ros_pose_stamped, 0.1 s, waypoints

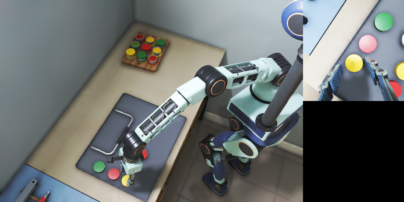R 142 713 849, 4 16 -99, 97 -24 0, 58. Base. Camera -281 912 2072, 45 -35 -82, -62 -79 0
pose: {position: {x: 0.1423, y: 0.7132, z: 0.8488}, orientation: {x: -0.785, y: -0.614, z: -0.068, w: 0.051}}
gripper: {position: 0.0578}
base: {forward: 0.0000, left: 0.0000, turn_left: 0.000}

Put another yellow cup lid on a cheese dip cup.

pose: {position: {x: 0.1423, y: 0.7133, z: 0.8278}, orientation: {x: -0.785, y: -0.614, z: -0.068, w: 0.052}}
base: {forward: 0.0003, left: -0.0001, turn_left: 0.000}
